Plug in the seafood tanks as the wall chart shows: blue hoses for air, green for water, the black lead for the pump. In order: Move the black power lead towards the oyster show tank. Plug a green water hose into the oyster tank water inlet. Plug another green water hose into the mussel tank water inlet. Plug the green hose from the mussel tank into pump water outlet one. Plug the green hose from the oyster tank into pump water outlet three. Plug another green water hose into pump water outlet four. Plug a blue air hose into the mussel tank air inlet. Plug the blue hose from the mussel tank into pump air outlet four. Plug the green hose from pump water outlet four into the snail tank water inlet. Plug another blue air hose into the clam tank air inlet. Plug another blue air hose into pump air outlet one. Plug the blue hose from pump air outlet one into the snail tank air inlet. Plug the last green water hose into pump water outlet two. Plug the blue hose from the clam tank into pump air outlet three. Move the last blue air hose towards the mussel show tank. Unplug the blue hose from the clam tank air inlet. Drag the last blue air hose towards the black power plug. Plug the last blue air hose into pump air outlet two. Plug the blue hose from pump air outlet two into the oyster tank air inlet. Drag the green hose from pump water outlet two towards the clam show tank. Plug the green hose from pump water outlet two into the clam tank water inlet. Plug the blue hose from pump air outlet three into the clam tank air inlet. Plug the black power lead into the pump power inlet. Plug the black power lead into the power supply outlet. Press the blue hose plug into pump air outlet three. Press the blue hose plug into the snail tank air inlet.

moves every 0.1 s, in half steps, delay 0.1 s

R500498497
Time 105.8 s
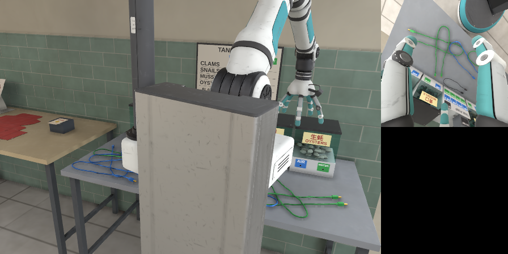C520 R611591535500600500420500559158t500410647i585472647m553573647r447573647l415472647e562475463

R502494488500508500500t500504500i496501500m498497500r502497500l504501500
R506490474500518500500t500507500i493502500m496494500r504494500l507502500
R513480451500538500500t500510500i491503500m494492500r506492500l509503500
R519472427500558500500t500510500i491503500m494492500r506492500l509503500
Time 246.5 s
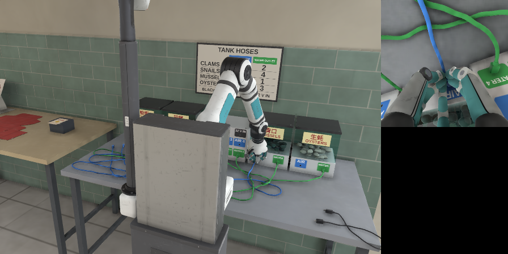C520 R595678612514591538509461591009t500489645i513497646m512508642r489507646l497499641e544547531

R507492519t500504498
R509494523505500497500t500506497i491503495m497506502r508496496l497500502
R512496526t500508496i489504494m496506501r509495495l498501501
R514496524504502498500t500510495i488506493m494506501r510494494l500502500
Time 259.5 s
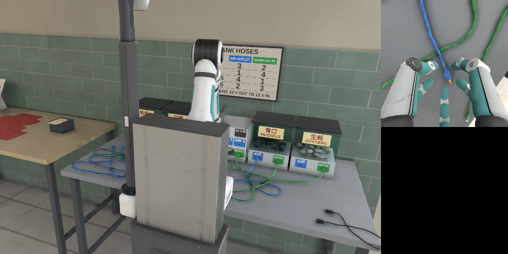C520 R530677571501600500411501454052t500466647i533489646m520528646r480528646l468489647e517530513

R497520500499500502500t500505500i496501500m497496500r502496500l505502500
R495532503t500505500i496501500r502496500l505502500
R495542503t500503500i496501500m497496500r502497500
R497540503502500501500t500505498i494502498m497495498r504496498l506502497
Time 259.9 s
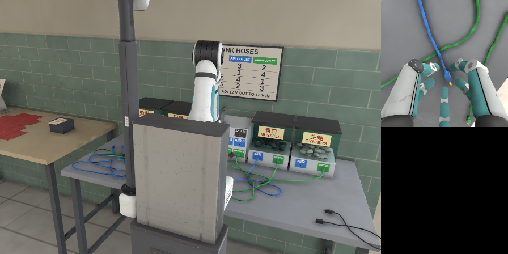C520 R529681571500600499411500454045t500470647i529490646m518525646r482525646l472491647e518532518

R500526500t500501500i499500500m500499500r501500500l501500500
R501510498i500500501m500500501r500500501
R501502496i501500501l498499501
hold
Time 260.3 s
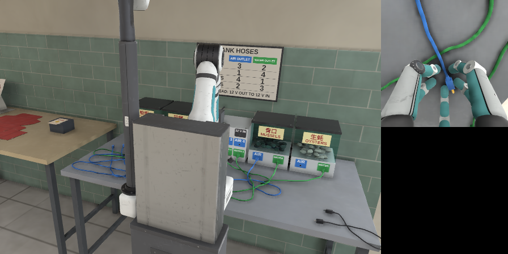C520 R529687572500600500411500454039t500473646i526491646m517522646r484523646l475492646e519535524

Rt500501500i499501500m499499500r501499500l501500500
Rt500505500i496502500m497497500r503496500l505502500
Rt500508500i492503500m495494500r505494500l508503500
Rt500510500i490503500m494492500r506492500l510504500
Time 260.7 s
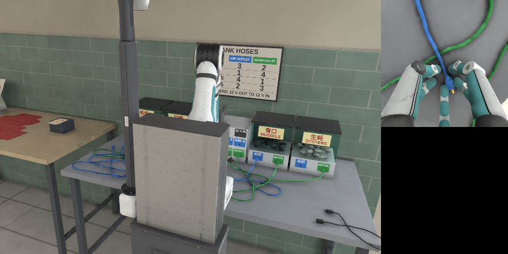C520 R529687572500600500411500454034t500476646i524492646m515521647r485521647l476492646e519535524

R501502498t500511500i489503500m500501500r507491500l511504500
Rt500504498i495501497m495495497r505495497l505502497
Rt500510494i486504492m488485491r511487491l513504492
Rt500516491i479506486m482477486r515481486l519506487
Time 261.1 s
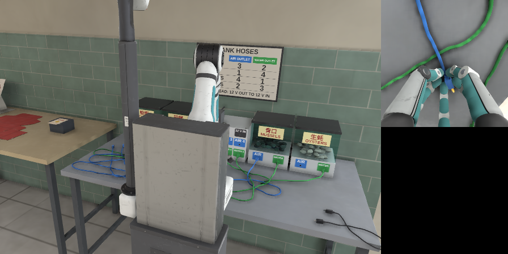C520 R528687572499600500411499454022t500484646i516495646m514518647r488513647l487496645e519535524

Rt500516491i478507487m483478486r516483486l518505489
Rr516486488l515505491
Rt500512493m484484487l511505493
hold
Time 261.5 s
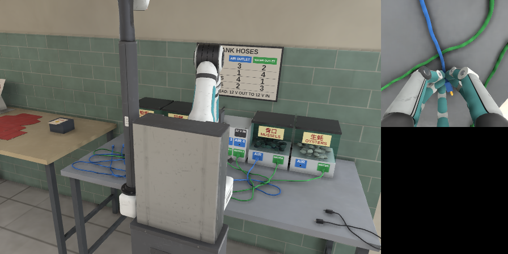C520 R529687572500600500411499454011t500489644i512498644m512510645r488507644l494497641e519535524

Rl511505492
hold
hold
hold
R503492497
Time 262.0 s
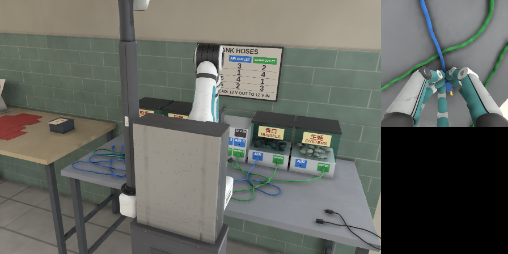C520 R529687572500600500411500454011t500489645i512498644m512510645r487507645l494497641e519535524

R503480497500504500500
R506464502500514500500
R511450509500526500500
R521438518500548500500
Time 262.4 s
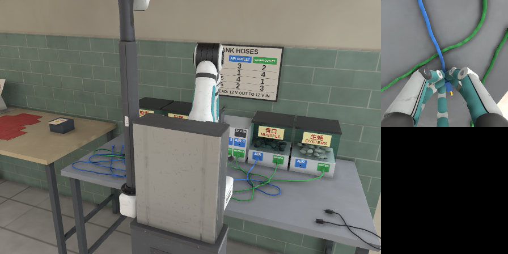C520 R529683572500600500409499459012t500489645i512498644m512510646r487507645l494497641e518533520

R531432526500568500500
R538434532502580501500
R544442537503586500500
R551460545506588500500
